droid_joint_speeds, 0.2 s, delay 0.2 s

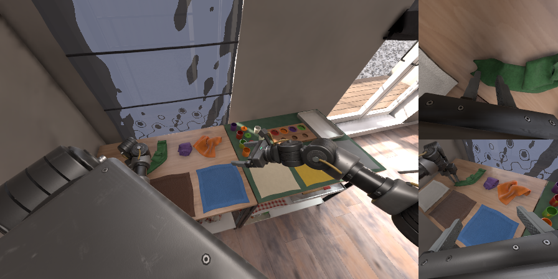R joints 71 10 -89 86 -37 0 67, 510 147 1004, 0 79 -62, 100 0 0, 110. L joints 5 13 47 81 50 -97 -16, 268 621 757, 0 0 -100, 99 -15 0, 30. Torso joints 842. Base. Head 34 49. Camera 115 44 1535, 54 37 -75, 56 -83 0

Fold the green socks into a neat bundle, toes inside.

[0.00, 0.00, 0.00, -0.01, 0.00, 0.00, 0.00, 0.00, 0.07, -0.03, 0.10, -0.10, -0.05, 0.12, -0.06, 0.73, 0.000, 0.000, 0.000, 0.00, 0.00, 0.00]
